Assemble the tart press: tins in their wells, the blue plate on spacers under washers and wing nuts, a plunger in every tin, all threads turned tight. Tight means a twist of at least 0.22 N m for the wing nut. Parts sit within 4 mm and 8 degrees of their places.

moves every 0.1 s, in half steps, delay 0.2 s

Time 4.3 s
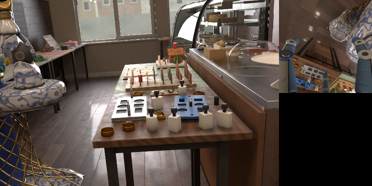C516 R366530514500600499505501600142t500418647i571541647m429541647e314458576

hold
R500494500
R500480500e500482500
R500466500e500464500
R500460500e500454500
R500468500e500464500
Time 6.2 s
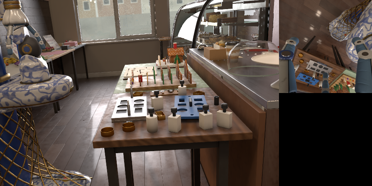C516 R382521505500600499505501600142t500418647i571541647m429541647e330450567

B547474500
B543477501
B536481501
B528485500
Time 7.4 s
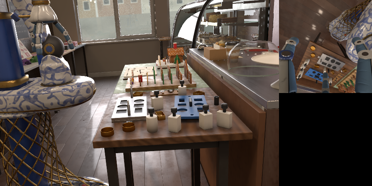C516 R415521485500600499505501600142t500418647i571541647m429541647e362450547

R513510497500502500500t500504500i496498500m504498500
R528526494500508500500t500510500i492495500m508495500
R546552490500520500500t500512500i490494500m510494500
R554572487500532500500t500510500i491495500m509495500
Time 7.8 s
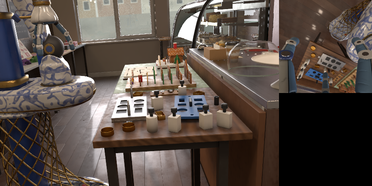C516 R416523485500600499506501600142t500421647i568539647m432539647e363449547

R548570489500532500500t500507500i491495500m509495500
R538556492500526500500t500505500i491495500m509495500e593486503
R529546492498522499500t500505500i491495500m509495500e567494496
R532546490498522499500t500506500i491495500m509495500e520504465
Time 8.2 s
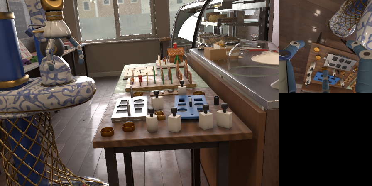C516 R426536482499600500525500597115t500434647i556533647m444533647e381445545

R543562486498528499500t500507500i491495500m509495500
R552582486498536499500t500508500i491495500m509495500
R558592487500540500500t500508500i490494500m510494500
R560590488498540499500t500508500i491495500m509495500
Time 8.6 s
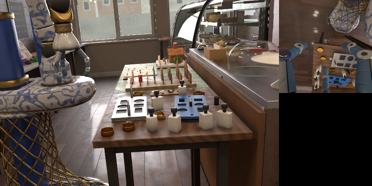C516 R434548480500600500543500590094t500441647i546526647m454526647e387446537

R558590487498540499500t500508500i496498500m504498500
R557590489498540499500t500508500i496498500m504498500
R557590489498540499500i499499500m501499500e539558414
R556588486498540499500t500507499i487492497m513492497e531570413
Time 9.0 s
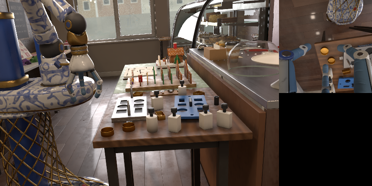C516 R446567477499600500567500574074t500451647i537522647m463522647e390455515

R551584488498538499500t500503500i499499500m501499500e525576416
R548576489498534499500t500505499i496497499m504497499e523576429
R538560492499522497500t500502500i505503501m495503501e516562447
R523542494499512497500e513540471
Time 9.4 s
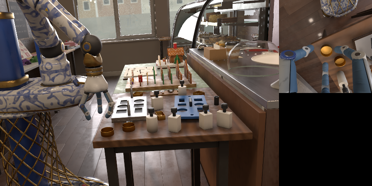C516 R456586475499600500585501553060t500458647i531518646m469518646e398469497

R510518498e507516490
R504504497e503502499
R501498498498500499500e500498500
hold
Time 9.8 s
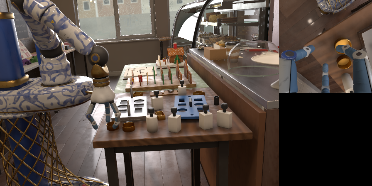C516 R461594474500600500589500546064t500460646i535520647m465520647e401478489

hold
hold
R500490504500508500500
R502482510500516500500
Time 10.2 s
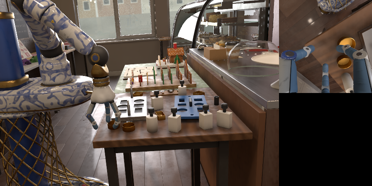C516 R461593474500600500589500546064t500460647i535520647m465520647e401478489

R504482518500526500500
R506488523500534500500e499494506
R506494523500538500500e500496504
R506498523500538500500
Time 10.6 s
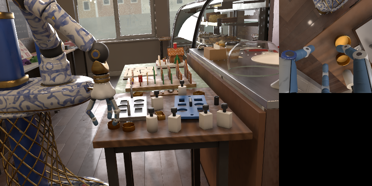C516 R462591476500600499594500533064t500460647i535520647m465520647e401475491

R507500526502538501500
R506500528502540501500e512494508
R505502525500540500500e505498503
R505504525500538500500e510496503
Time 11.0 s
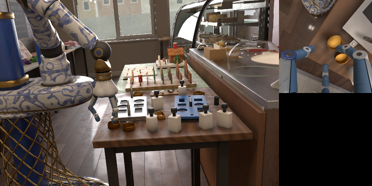C516 R463590481500600500600500506064t500460647i535520647m465520647e403474493

R508506524500538500500e513496505
R506508523500538500500e509504500
R505512521500534500500e508506497
R503514515500528500500
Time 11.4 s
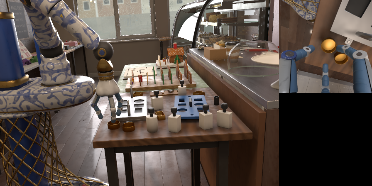C516 R464591486500600499598500478064t500460647i535520647m465520647e405473494

R502510510500518500500
hold
hold
hold
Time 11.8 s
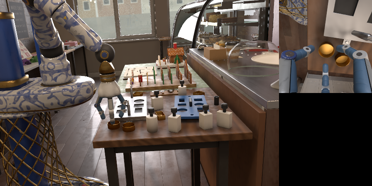C516 R465594489500600499592499461064t500460647i535520647m465520647e407473494

R503510499t500503500i497499500m503499500
R504520500500498500500t500505500i495497500m505497500e505522482
R504524500t500505500e502528479
R503522499t500505500i495497500m505497500e500524482
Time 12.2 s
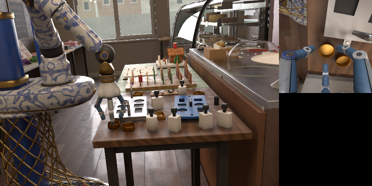C516 R465595489500600499592500462062t500461647i534520647m466520647e408474494

R500516500t500505500i495497500m505497500
R500508500t500505500i495497500m505497500
Rt500505500i495497500m505497500
Rt500501499i498499499m502499499
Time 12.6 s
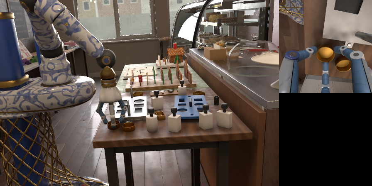C516 R466599489500600499593500462048t500468647i528516647m472516647e408478490

Rt500504498i493496497m506496497
Rt500508497i489493495m511494495
Rt500510497i487492495m513493495
Rt500510497
R500496500
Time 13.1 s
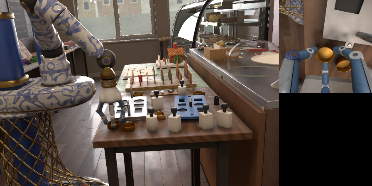C516 R466599489500600499593500462045t500469646i526515646m474515646e408479490

R500478500
R500454504
R502432521501500503500
R506422541502500505500
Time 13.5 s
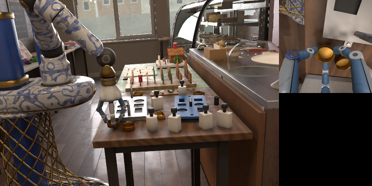C516 R466596489500600499593500462044t500469646i526515646m474515646e408478491

R508432567502500505500
R511452589503500504500
R513478603504500505500
R513498606504500506500
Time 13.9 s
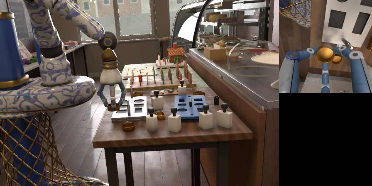C516 R467582500498600500593502462044t500469646i526515646m474515646e405469498

R513514606
R513524603503500504500
R511532593504500505500
R510538577
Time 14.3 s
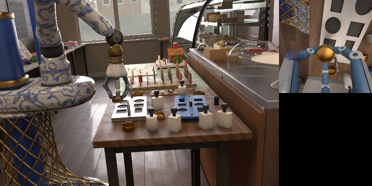C516 R470582521495600501592505462044t500469646i526515646m474515646e413465504

R507536553501500503500
R502530530
R500518513502500501500
R500508504
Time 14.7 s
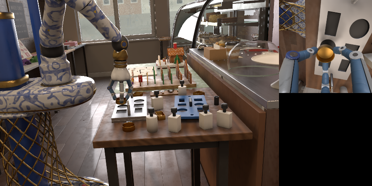C516 R472590536492600502592508462044t500469646i526515646m474515646e426468507

R500502500
hold
hold
R504500500501502498500
R508500502503504499500
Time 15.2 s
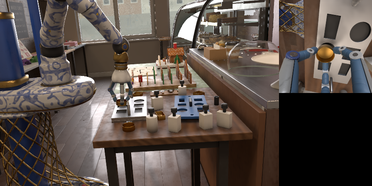C516 R472592537492600503592508462044t500469646i526515646m474515646e429470507

R506504501
R502508501
R500510500
R500508500
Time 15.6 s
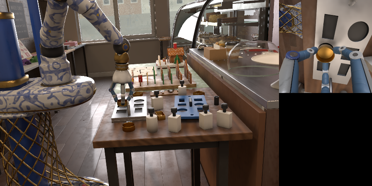C516 R473592537493600504592508461044t500469646i526515646m474515646e429471506

R503506499
R504504500t500510497m511493497
R503504499498500495500
R498506499496500491500
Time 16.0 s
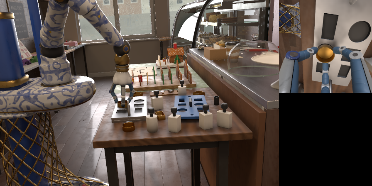C516 R474594537493600504592508461044t500469646i526515646m474515646e431472506

R496506500495500488500
R496506503497500489500
hold
R498500499i489492496m512494495
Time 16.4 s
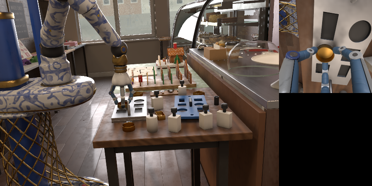C516 R473595537499600501592502461044t500469646i526515646m474514647e431470508

hold
hold
R500502500t500508498i491494497m509496497
R500504500t500503499i497498499m503498499
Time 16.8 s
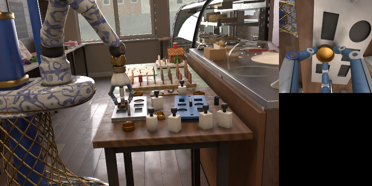C516 R473595537500600501592500461044t500469646i526514646m475514646e430469509

Rt500499500i500501500m499500500
Rt500499500i501501500m498500500
R500500500t500498500i501501500m498501500
R500492500t500498500i502501500m498501500
R504476502t500497500i502501500m497502500
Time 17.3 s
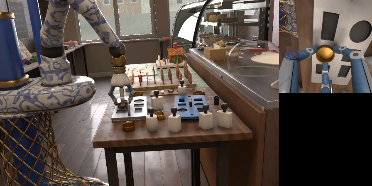C516 R473596537500600501592500461048t500467646i528516647m473515646e431469509

R510462507500498500500t500498500i502502500m496502500e482478513
R536458523498494499500t500499500m497502500e503488517
R562464541498488499500i501501500e528506515
R581476553500484500500m500501500e552524513
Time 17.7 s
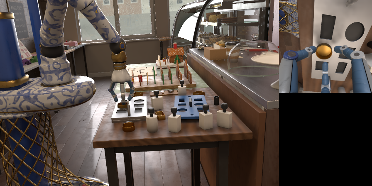C516 R475590538501600501592500462054t500464646i530517647m469517646e428467510

R586486555500484500500
R588494556498484499500
R588498556498484499500
R587506558498484499500
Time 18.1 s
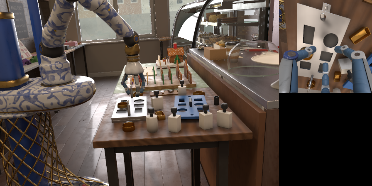C516 R491586549500600500596500472056t500464646i531518647m469518647e437470513

R584512556498484499500e569560524
R576522550499486497500e563568517
R565530540499488497500e554562517
R543532526501490498500e538552508
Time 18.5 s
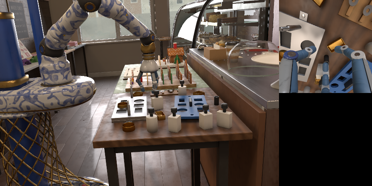C516 R509587560500600499599500483056t500464646i531518647m469518647e452481518

R522530514e522544496
R507518504e509526491
R502506501499500497500e502508496
hold
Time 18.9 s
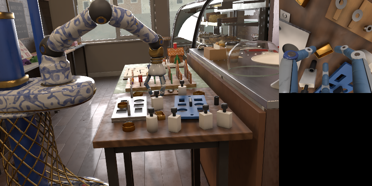C516 R517594565500600499599500488056t500464646i531518647m469518647e461493520

hold
R500510500t500502500i497499500m502499500
R499520502501500498500t500505500i495497500m504498500
R499524502
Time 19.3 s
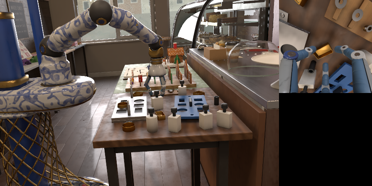C516 R517594565501600499599499488055t500464646i531518647m469518647e461494519

R498520499t500505500i496497500m504498500
R500514500t500505500i495497500m504497500
R500508500m504497500
R500504500t500504500i495498500m504497500
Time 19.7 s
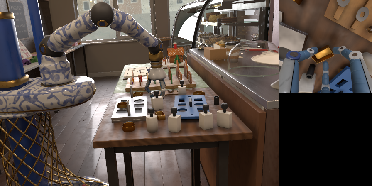C516 R517599565501600499599499488044t500470646i525514647m473516646e462496519

Rt500504500i495497500m504498500
Rt500505500i495497500m504498500
Rt500502499i497498498m503498498
Rt500505497i493496496m508495496
Rt500509496i489494494m512492494
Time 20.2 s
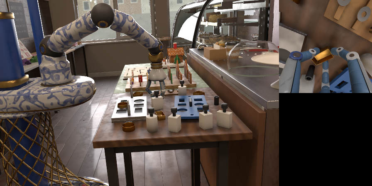C516 R517599565501600499599498488035t500475647i521512647m477514647e463497520

R498496499
R496476500500498500500
R492452498500494500500
R473428495501484503500i492495497
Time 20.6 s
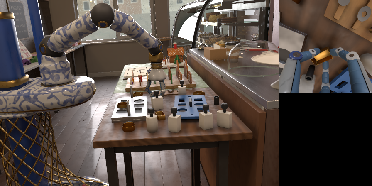C516 R517599565501600499599498488031t500475646i518511645m478513646e463496519

R450416488503474504500
R428420483504468505500
R411432481504466506500
R400452480504466506500m510491496
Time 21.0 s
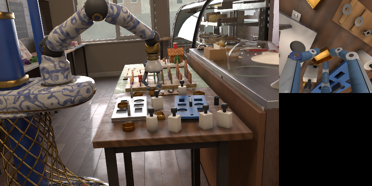C516 R512586564501600500600499499031t500475646i518510645m478513646e456488516

R394472479504466506500
R393498477505466507500
R398524479505468507500
R421552484505470507500
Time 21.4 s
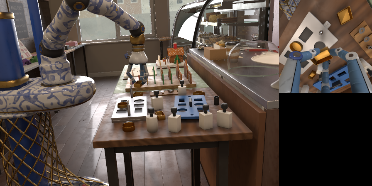C516 R492576561498600502597502523031t500475646i518510645m478512646e441478508

R446570491504474506500
R472564497502480505500
R489546499501488503500
R496526500
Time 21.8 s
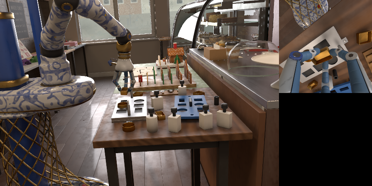C516 R475585557493600504590505543031t500475646i518510645m478512646e435480501

Ri493496497m510491495
R500502500
hold
hold
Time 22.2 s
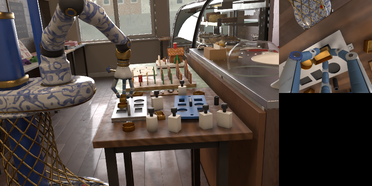C516 R473592557492600504588506548031t500475646i518510645m478512646e438484500

hold
R501504503t500507497i498499499m507492496
R502508505
R502510505
R501508503
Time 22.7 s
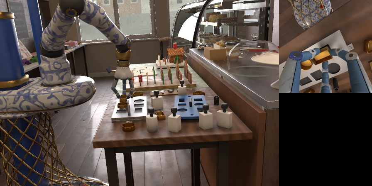C516 R474592557492600504588506548031t500475646i518510646m478512646e439484501

R501506498
R505504496501500498500
R502506496498500495500
R498508499494500490500
